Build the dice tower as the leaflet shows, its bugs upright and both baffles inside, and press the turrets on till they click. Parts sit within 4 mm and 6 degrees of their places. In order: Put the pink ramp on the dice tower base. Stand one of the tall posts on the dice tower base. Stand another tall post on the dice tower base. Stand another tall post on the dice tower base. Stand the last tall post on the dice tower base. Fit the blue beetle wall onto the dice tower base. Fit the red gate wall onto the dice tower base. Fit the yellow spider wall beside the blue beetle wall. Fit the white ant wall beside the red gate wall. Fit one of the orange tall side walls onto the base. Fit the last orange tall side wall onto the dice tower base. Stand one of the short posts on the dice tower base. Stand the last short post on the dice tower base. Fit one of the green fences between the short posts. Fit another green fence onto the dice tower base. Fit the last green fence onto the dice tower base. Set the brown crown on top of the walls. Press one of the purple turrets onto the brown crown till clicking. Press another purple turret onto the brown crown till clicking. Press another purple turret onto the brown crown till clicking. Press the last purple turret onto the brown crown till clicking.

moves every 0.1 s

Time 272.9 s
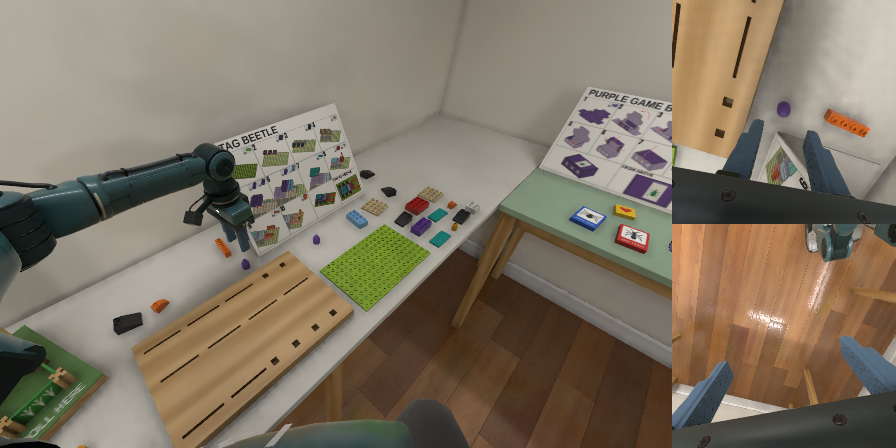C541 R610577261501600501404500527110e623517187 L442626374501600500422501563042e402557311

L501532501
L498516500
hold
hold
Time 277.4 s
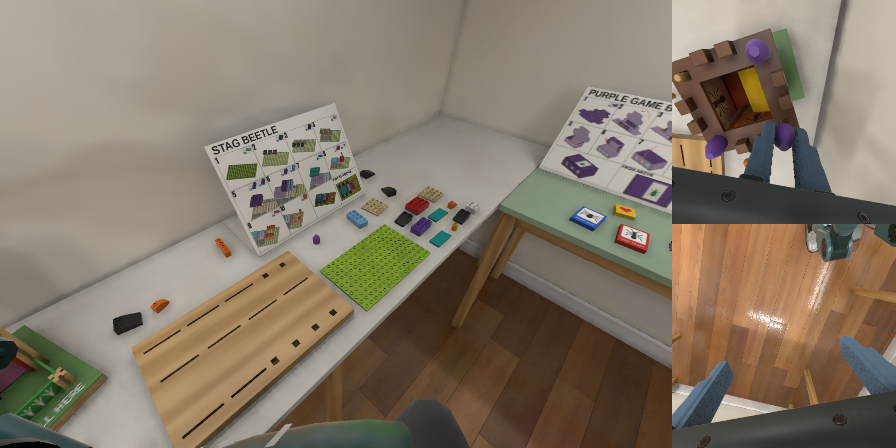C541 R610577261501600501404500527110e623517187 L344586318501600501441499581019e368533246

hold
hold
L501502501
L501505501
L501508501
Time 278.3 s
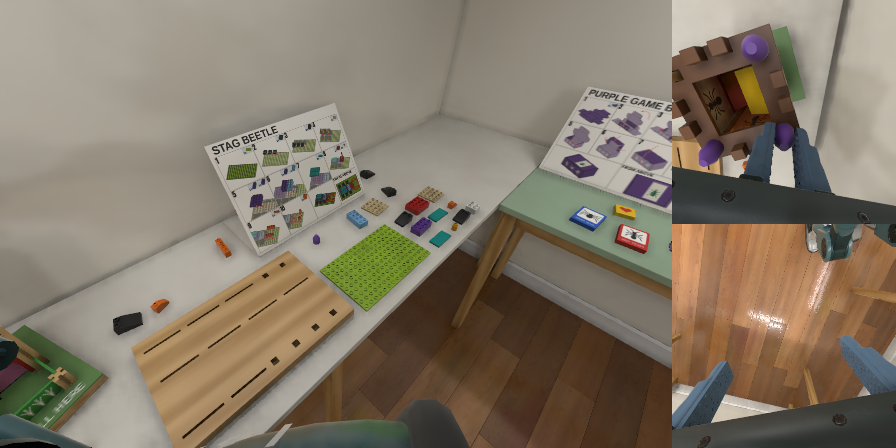C541 R610577261501600501404500527110e623517187 L344589318501600501441499581019e368534246

L500504500
L500507500
hold
L500502500
hold
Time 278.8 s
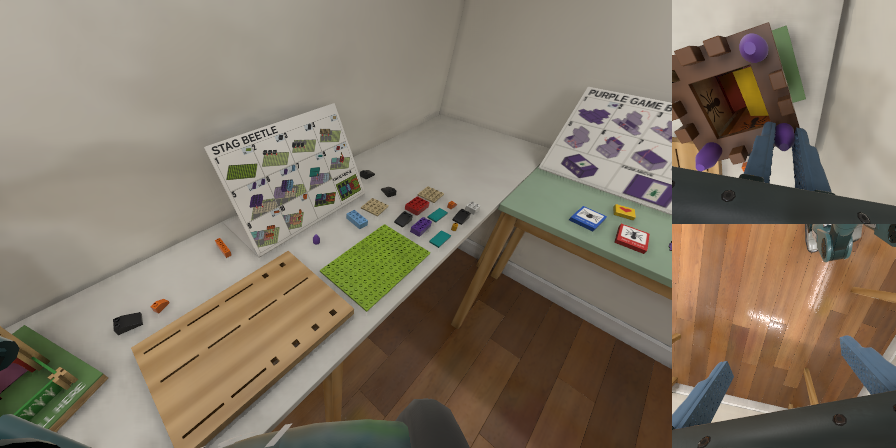C541 R610577261501600501404500527110e623517187 L344590318501600502441499581019e368534247

hold
L500505500
L500507500
L500510500
L499512500
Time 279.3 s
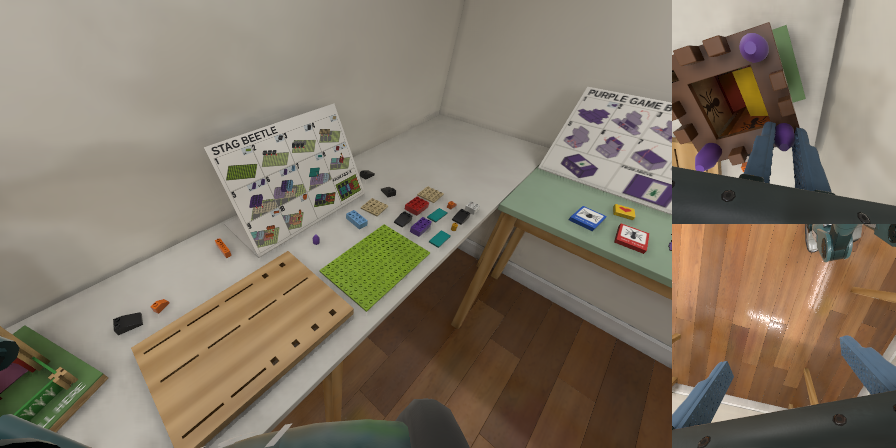C541 R610578261501600501404500527110e623517187 L344591318500600502441499580019e368534247

hold
hold
hold
L500505500
L500501500499500500510
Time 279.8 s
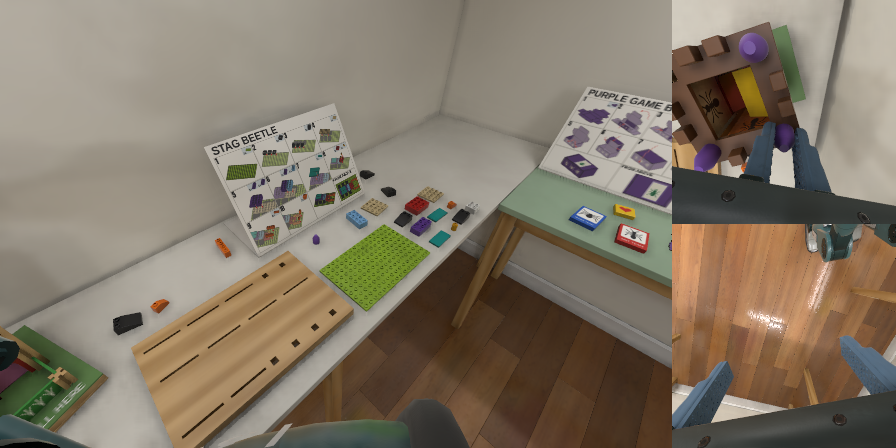C541 R610578261501600501404500527110e623517187 L344591318501600502441499580019e368534247

L500500501
hold
L500499500
hold
hold
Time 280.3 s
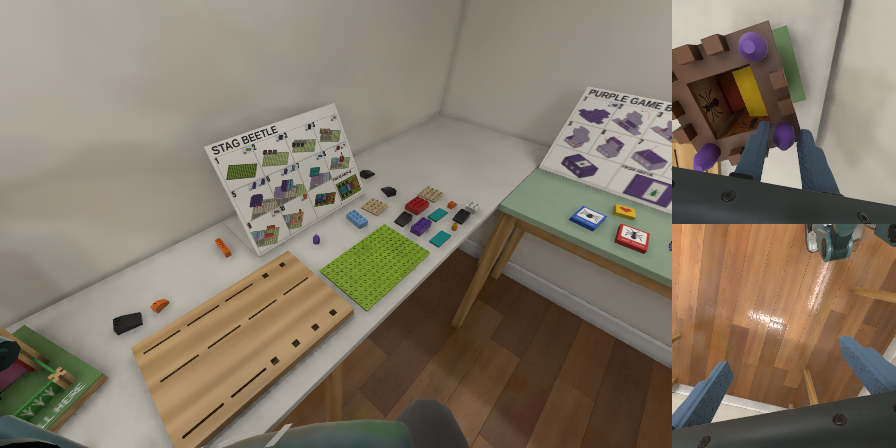C541 R610577261501600501404500527110e623517187 L344591318500600501441499580029e368534247

hold
L500490500
L501480500
L504469502
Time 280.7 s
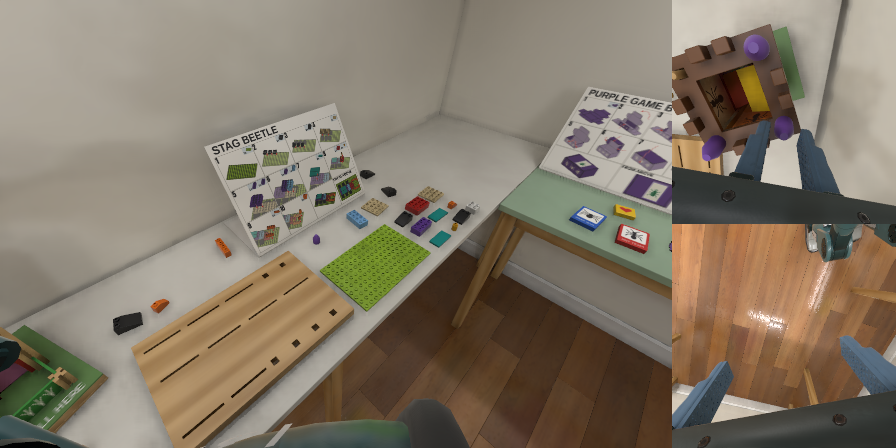C541 R610577261501600501404500527110e623517187 L344586318501600501441499580029e368533246

L510465506
L527476516500499499500
L544493524501498499500
L554509530501496498500
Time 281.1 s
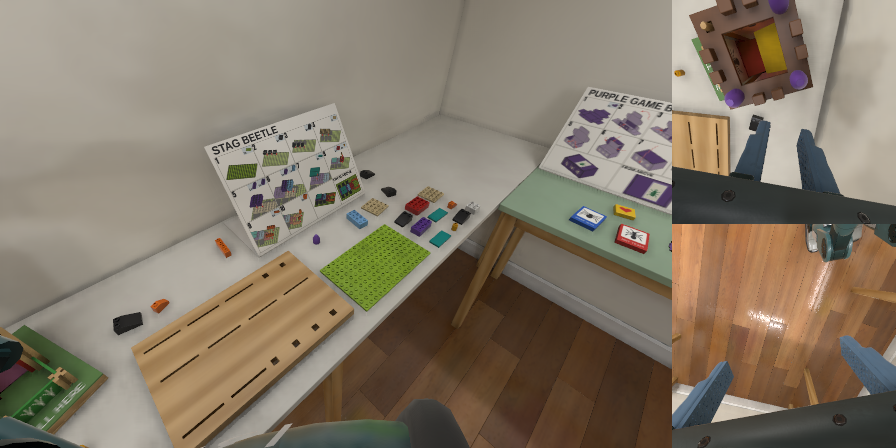C541 R610577261501600501404501527110e623517187 L357578325501600502439499579029e368533250

L556516532502494497513
L556522532502492497500
L556524531503492497500
L555525531503491496500
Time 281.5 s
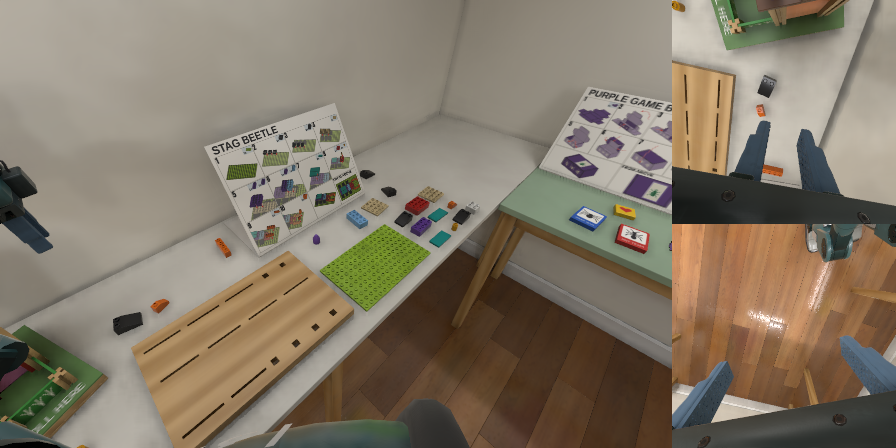C541 R610577261501600501404501527110e623517187 L378586337504600505432499573029e369535259

L554524531504491496500
L554524531504490496500
L555524531504490497500
L556524531504490497500
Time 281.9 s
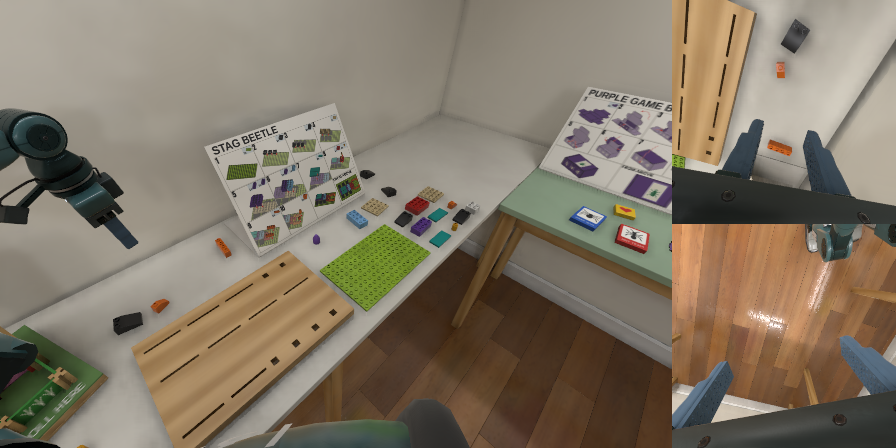C541 R610577261501600501404500527110e623517187 L400596350508599511422500563042e372539273

L555523531504490497500
L555522531505490497500e518512539
L555522531505491497500
L555520532505491497500
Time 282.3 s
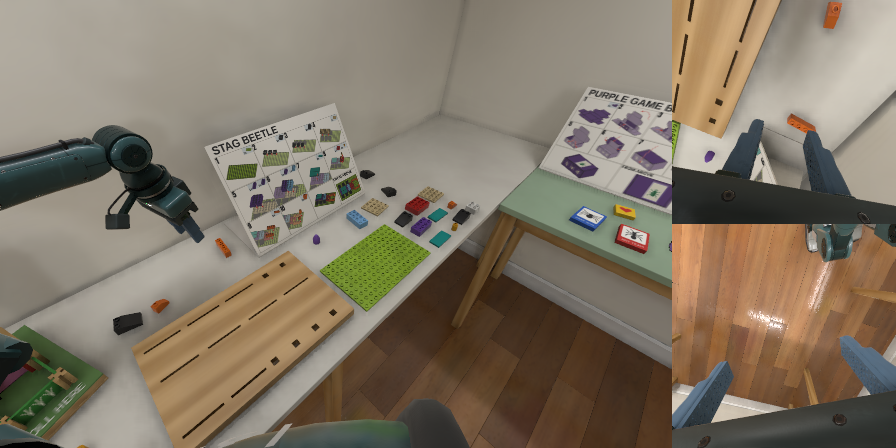C541 R610577261501600501404501527110e623517187 L426606365511598519413500550042e379545289

L556520531504492498500
L556519531503493498500
L556519530503494498500
L556519531502496499500
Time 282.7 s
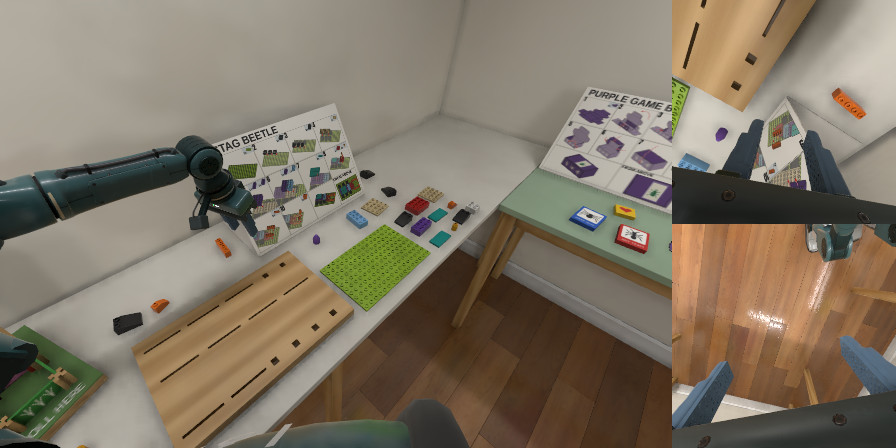C541 R610577261501600501404501527110e623517187 L450614377512597523409501541042e394552305

L556519530e549512534
L556520530501499500500
L555520530
L552522528
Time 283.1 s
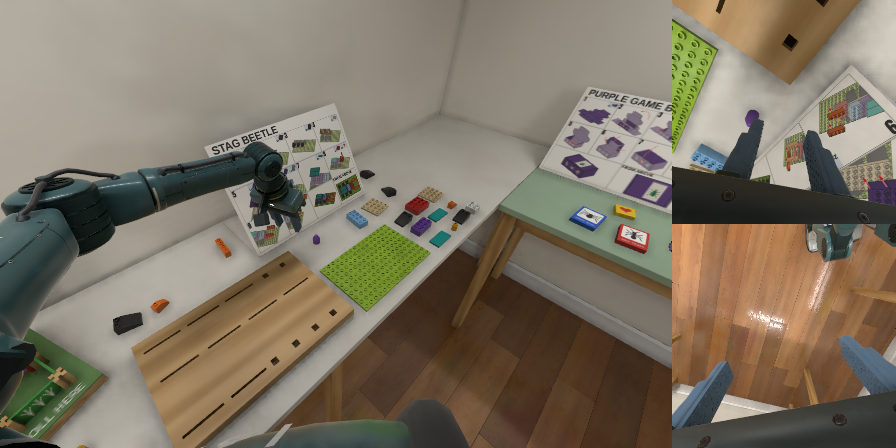C541 R610577261501600501404501527110e623517187 L473623390511596524408501539042e416557318

L549523526
L535522519
L520517511
L507510506
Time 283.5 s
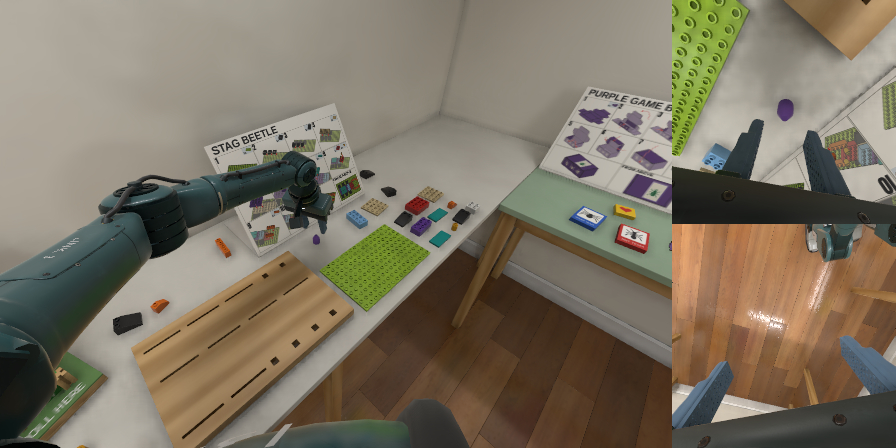C541 R610577261501600501404501527110e623517187 L486631396511597524408501539042e437562323

hold
hold
hold
hold
L499515500500500500491
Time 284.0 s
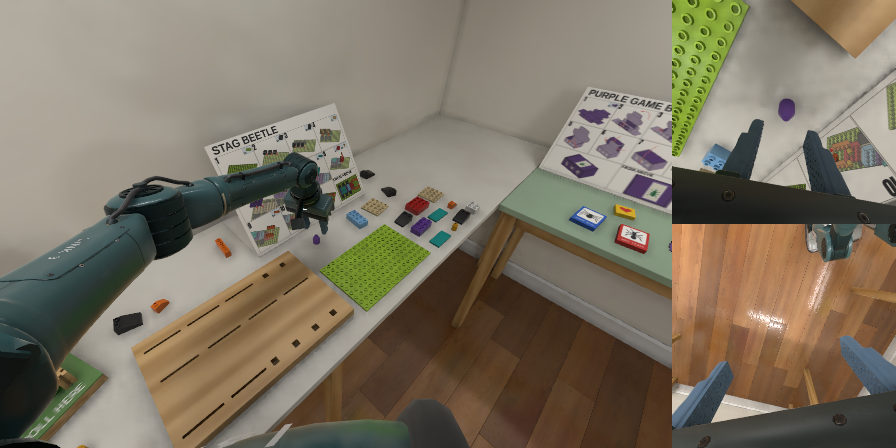C541 R610577261501600501404500527110e623517187 L487632397511596524408501540042e439563323

L499528500
L500530499
L500519500
L500509500
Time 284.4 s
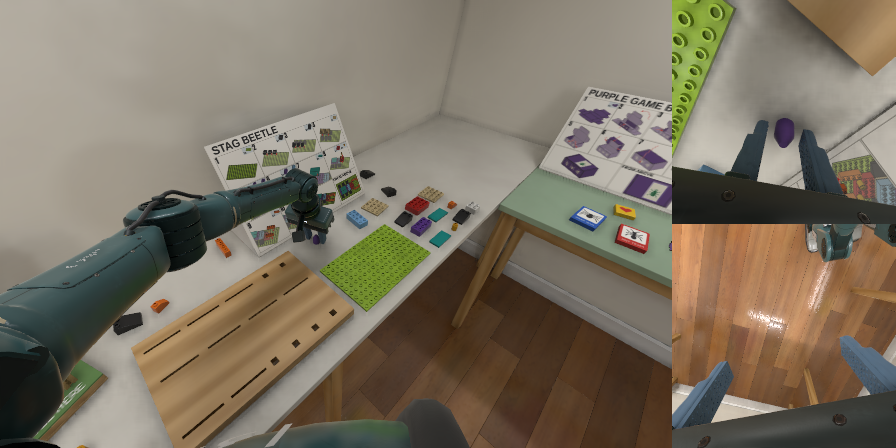C541 R610577261501600501404500527110e623517187 L486642396511596524408501540033e443568321

L500503500
hold
L499500500500500500467
hold
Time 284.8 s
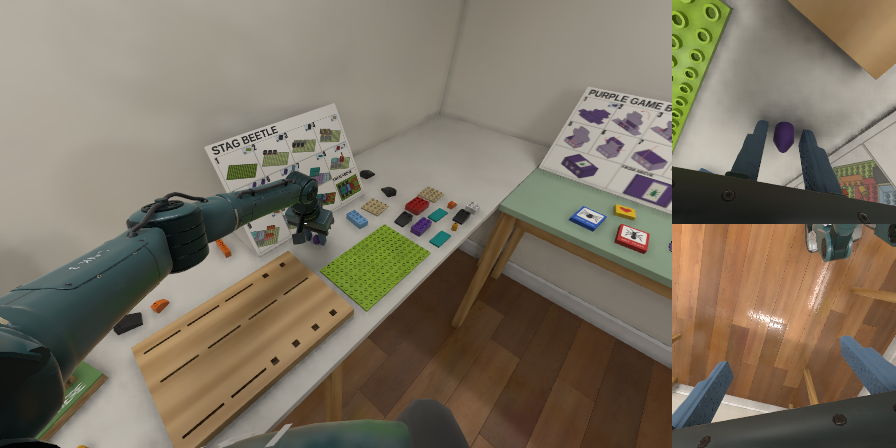C541 R610577261501600501404500527110e623517187 L486643396511596524408501540030e444568321

L500500500
hold
hold
hold
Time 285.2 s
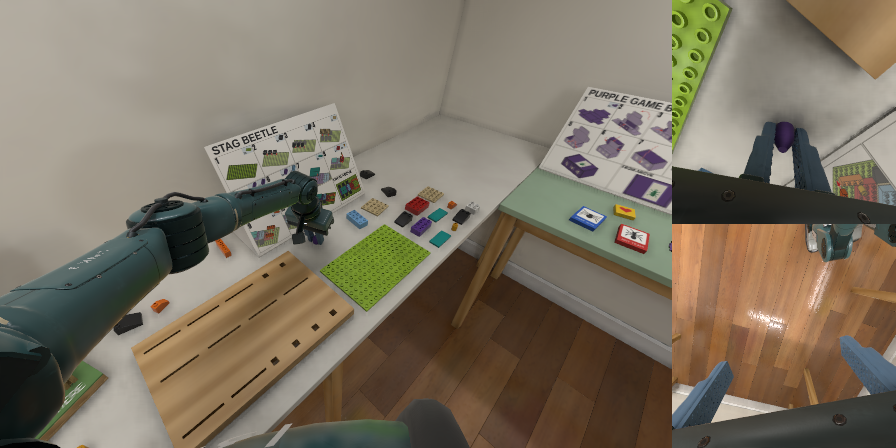C541 R610577261501600501404500527110e623517187 L486643397512596524408501540019e444568321

L500490500
L500477500
L499457500e479477506
L497442498
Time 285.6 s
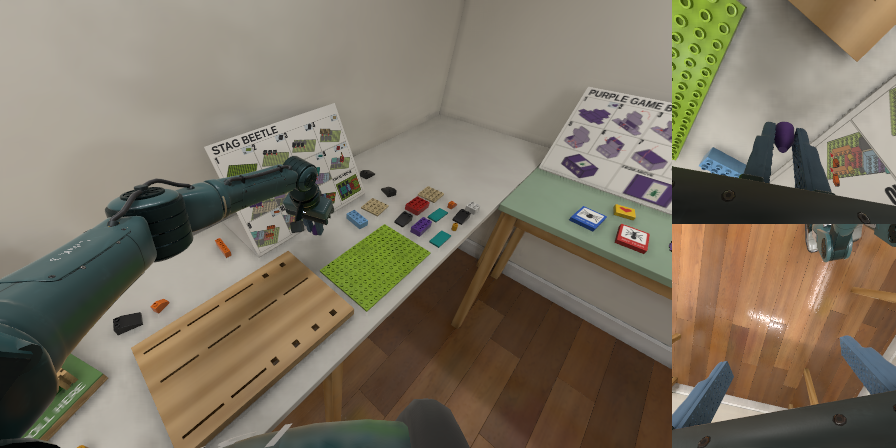C541 R610577261501600501404500527110e623517187 L486630396512596524408501540019e439564322

L493433495
L489432491499501500500
L482434486499503500500
L476438480499505500500e461473493
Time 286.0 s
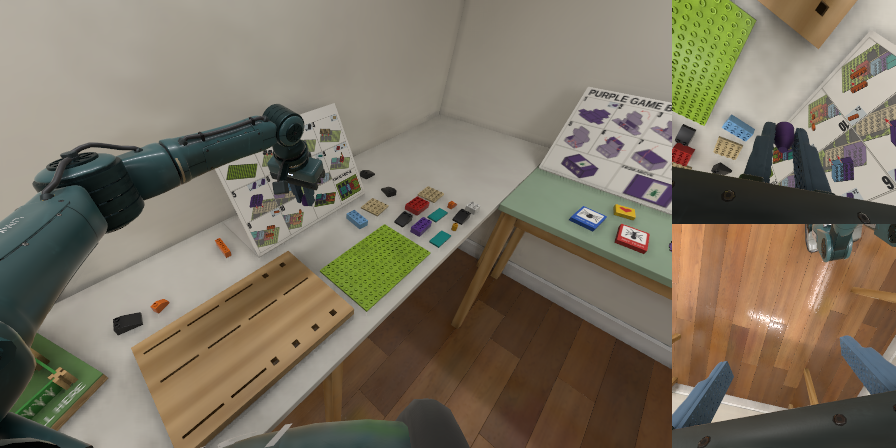C541 R610577261501600501404500527110e623517187 L482606393512596524409501542019e426552323

L467446473500506500500e454476487
L460455468499507500500e450481480
L453466463499508500500e446487472
L449476460499508500500e447491467
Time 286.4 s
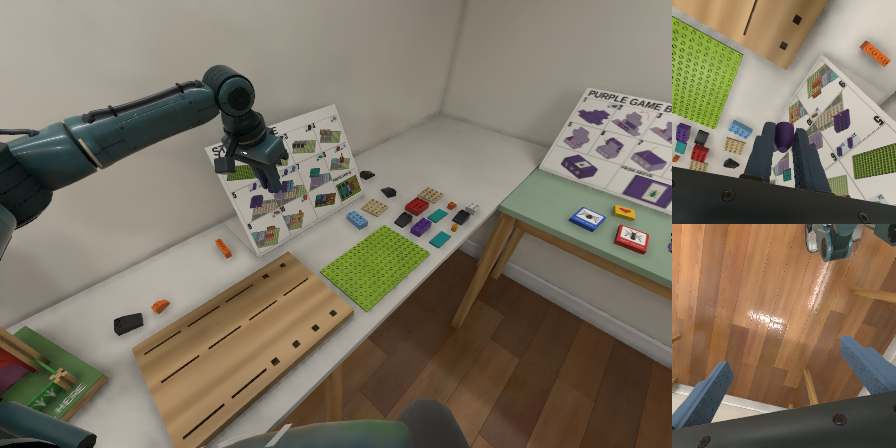C541 R610578261501600501404500527110e623517187 L466587380514596523414500550019e405544315

L446486457499508500500e446493459
L445493456499509500500
L445495456499510500500
L444496455499510500500
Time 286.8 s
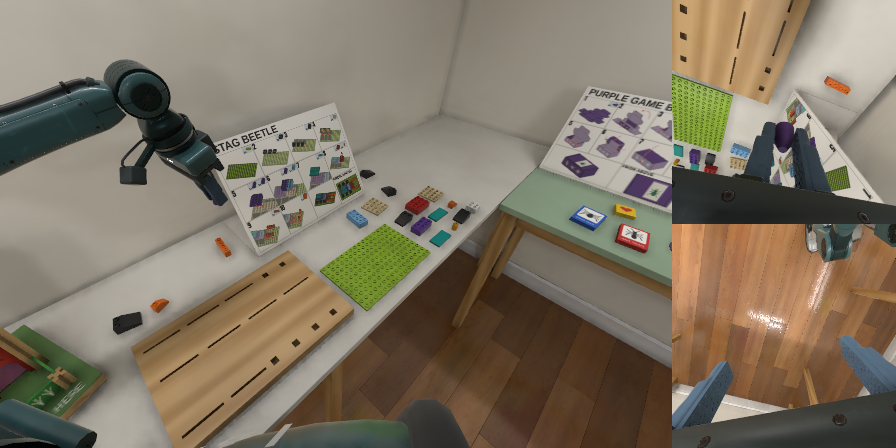C541 R610577261501600501404500527110e623517187 L444582363517596522420500560019e384541296

L444497455499509500500
L445497456500509500500
L444496456500509500500
L444495456499509500500
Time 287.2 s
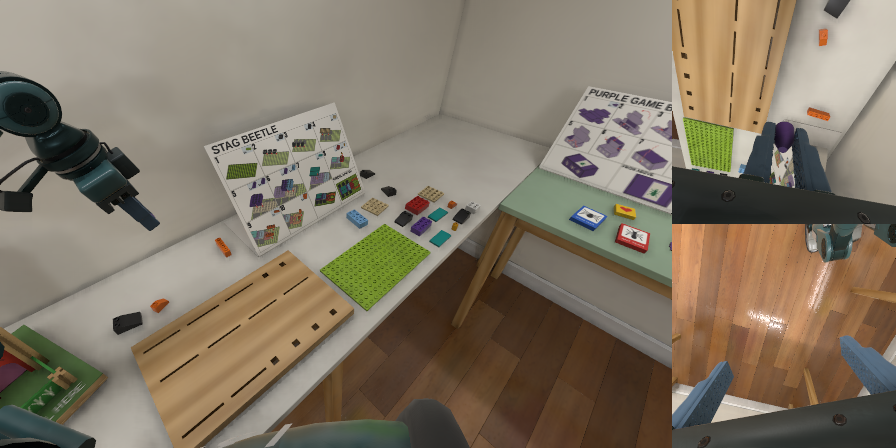C541 R610577261501600501404500527110e623517187 L421580344519596520429499570019e371538270

L444495456499509500500
L445496456499508500500
L445496456499507500500e500496443
L445495456500506500500e504500447
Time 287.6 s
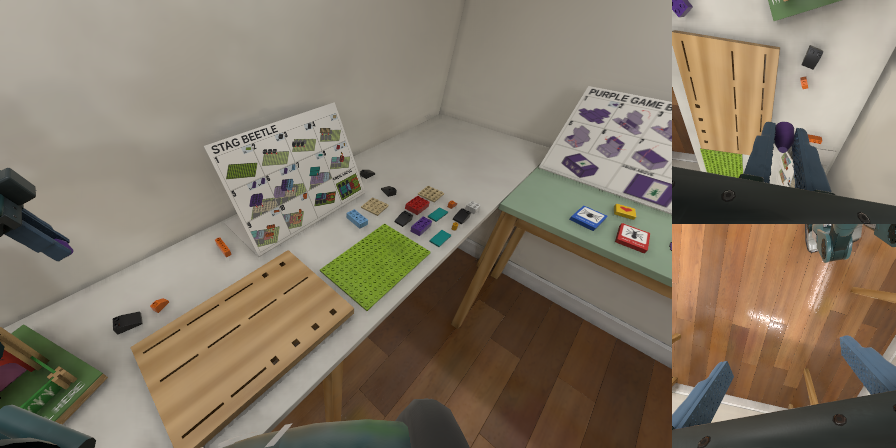C541 R610577261501600501404500527110e623517187 L395578324521596517438500579019e368534244

L445495457500504500500e507501450
L445495457500502501500e509501456
L445497457e510502463
L445500457e511502466
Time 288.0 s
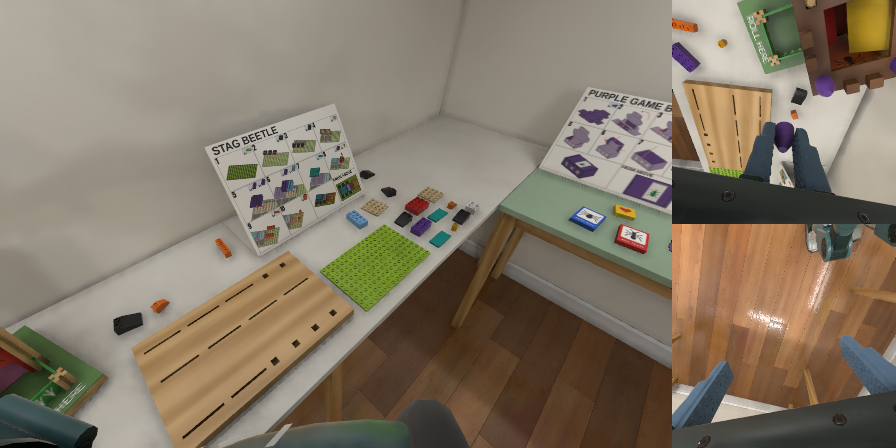C541 R610578261501600501404500527110e623517187 L375577308521596517441499580019e372536225

L446507458e510503473
L451512462e508505480
L466518474e505506488
L482520486e503505493
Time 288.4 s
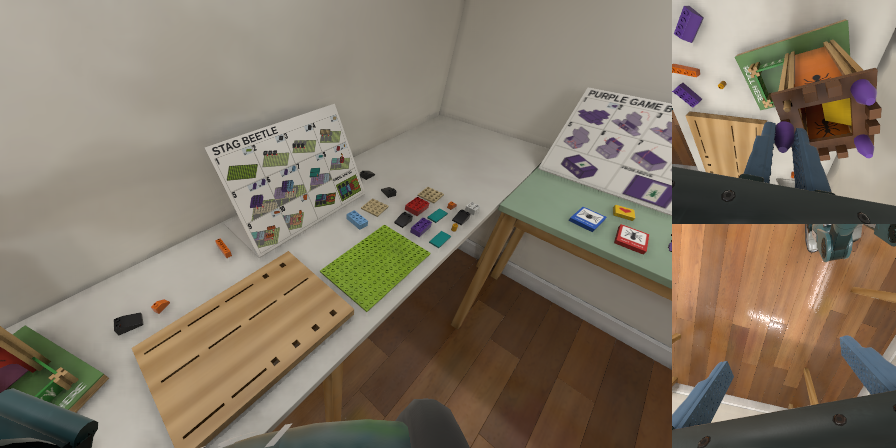C541 R610578261501600501404500527110e623517187 L355583292521596517441499580019e376538216

L494513495e501502498
hold
hold
L500500501
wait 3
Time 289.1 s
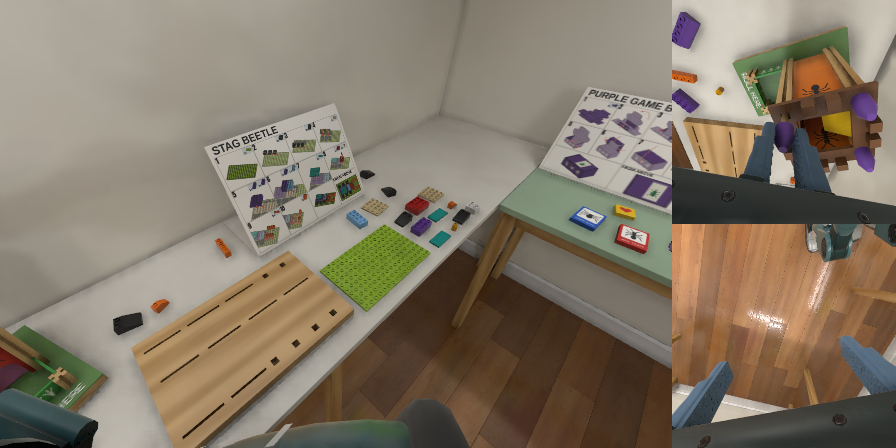C541 R610577261501600501404500527110e623517187 L354585292521596517440499580019e376539215

L500503500
L500506500
L500508500
L500508500
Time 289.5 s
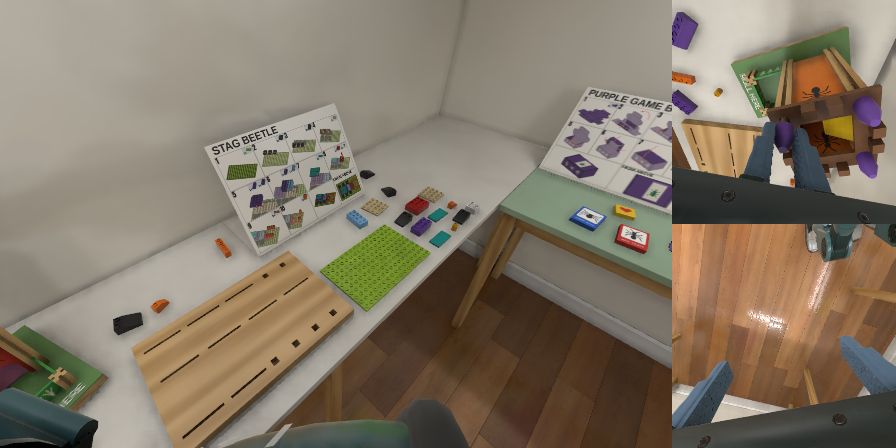C541 R610577261501600501404500527110e623517187 L354588292521596517440499580019e376539215

L501506500
hold
hold
hold
L500503500
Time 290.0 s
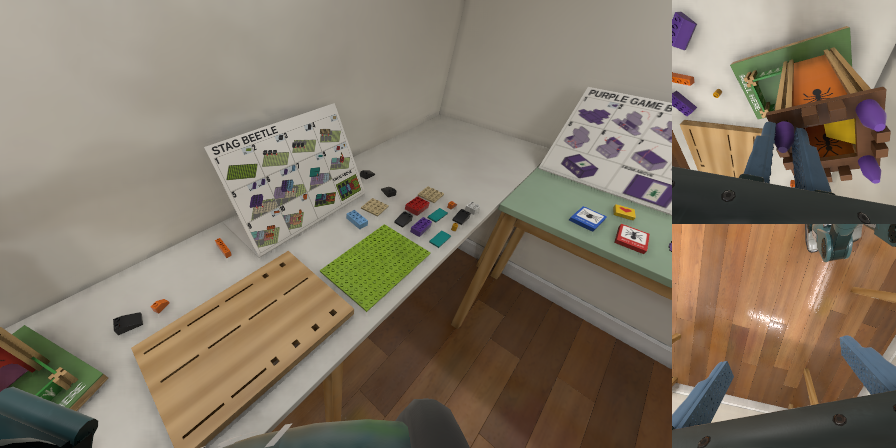C541 R610578261501600501404500527110e623517187 L354589292521596517440499580019e376540215

L500507500
hold
hold
hold
L500505500
